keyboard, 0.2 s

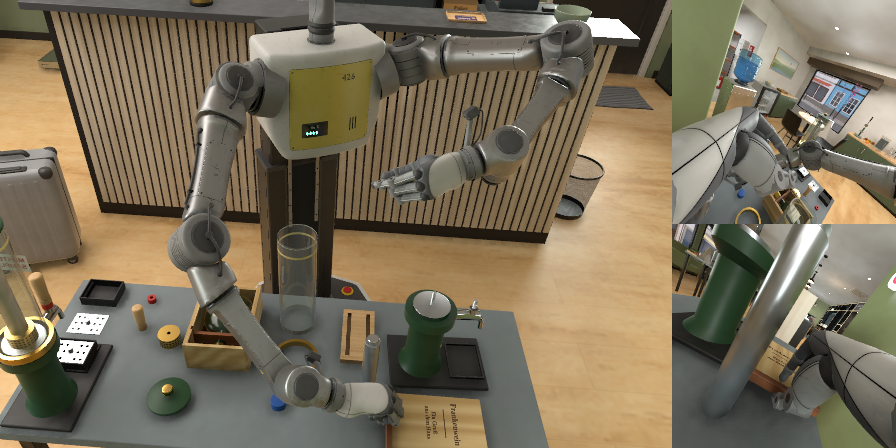R 151 1012 640, 43 90 8, 90 -43 -6, 10, tips 15 32 134, 16 68 136, 7 47 80, -11 43 71. L 113 560 852, -84 43 34, 43 13 90, 14, tips 15 -29 134, 16 -72 136, 7 -47 80, -11 -43 71. Base. Camera 1046, 2 62 79, 100 -4 0

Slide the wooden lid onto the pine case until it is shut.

R> f3 x6 thumb 1 2 0 index 1 -4 0
